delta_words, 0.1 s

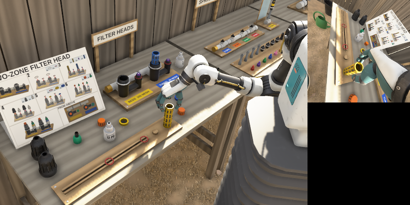R 123 871 998, 0 100 0, -98 0 -20, 48, tips 15 15 124, 23 78 125, 7 78 125, -10 40 66, -21 39 60. Base. Camera 987, 4 65 76, 100 -6 0

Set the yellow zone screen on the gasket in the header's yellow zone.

R down 1 tipaway 0 close 9t500505500i500496500m500495500r500500500l500500500
